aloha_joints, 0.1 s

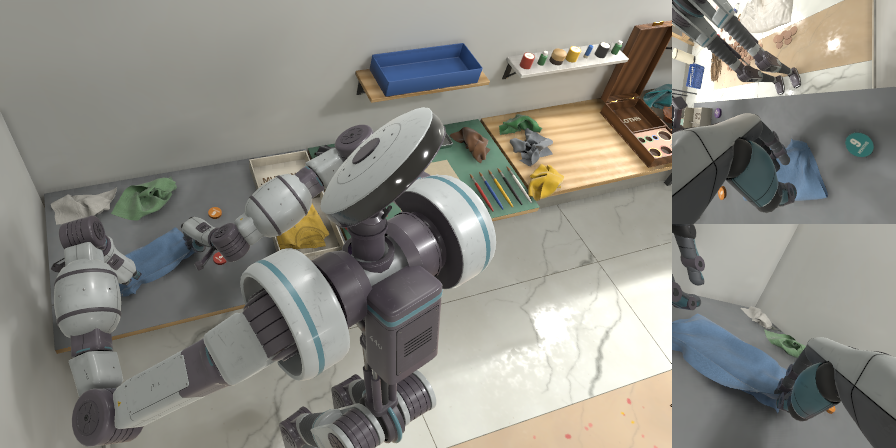R joints 83 17 -109 102 7 -75 103, 639 134 37, 26 4 -96, 96 12 26, 0, tips 21 53 152, 30 65 156, 6 55 151. L joints 35 45 -16 101 67 -93 -135, 642 372 98, 60 -5 -80, 71 49 50, 30, tips 21 -32 153, 30 -84 155, 6 -83 155. Torso joints 524. Base. Camera -381 511 1531, 45 -42 -78, -58 -81 10
[0.608, 0.789, -0.288, 1.759, 1.166, -1.630, -2.365, 0.26, 0.021, -0.032, 0.153, 0.030, -0.084, 0.155, 0.006, -0.083, 0.155, 1.447, 0.305, -1.897, 1.775, 0.115, -1.313, 1.794, 0.00, 0.021, 0.053, 0.152, 0.030, 0.065, 0.156, 0.006, 0.055, 0.151, 0.524, 0.000, 0.000, 0.000]

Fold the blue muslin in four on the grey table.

[0.577, 0.761, -0.232, 1.790, 1.137, -1.603, -2.220, 0.25, 0.021, -0.032, 0.154, 0.030, -0.083, 0.154, 0.006, -0.083, 0.155, 1.448, 0.305, -1.896, 1.776, 0.114, -1.315, 1.794, 0.00, 0.025, 0.081, 0.140, 0.029, 0.040, 0.145, 0.007, 0.051, 0.149, 0.523, 0.000, 0.000, 0.000]
